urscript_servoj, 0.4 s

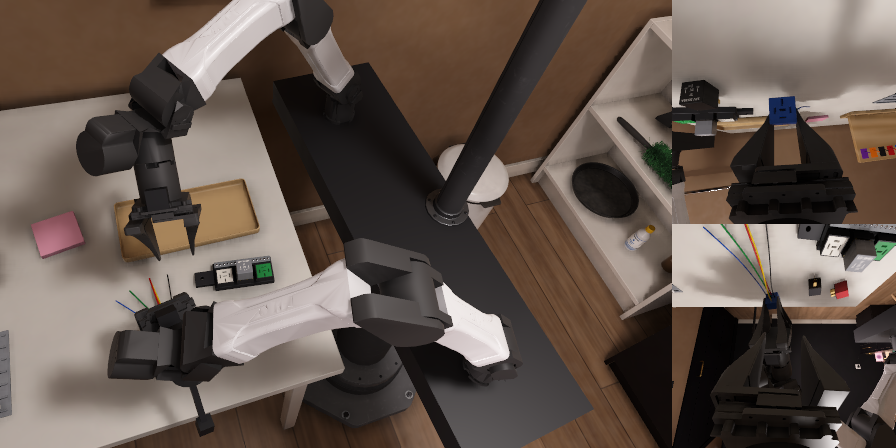R joints 24 32 76 45 53 -45, 475 -28 168, 9 70 -71, -98 18 5, 48. L joints 18 44 83 30 51 -58, 517 69 50, 10 -70 -71, 99 11 2, 29. Camera 492 394 891, -32 -45 -84, -91 40 13
servoj([0.4246, 0.5610, 1.3197, 0.7823, 0.9326, -0.7826]) # right
rq_move(92) # right
servoj([0.3125, 0.7732, 1.4407, 0.5190, 0.8818, -1.0060]) # left
rq_move(156) # left

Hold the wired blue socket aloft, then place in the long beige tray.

servoj([0.4020, 0.5980, 1.2786, 0.7821, 0.9073, -0.8110]) # right
servoj([0.3010, 0.8412, 1.4420, 0.4799, 0.8359, -1.0718]) # left
rq_move(190) # left
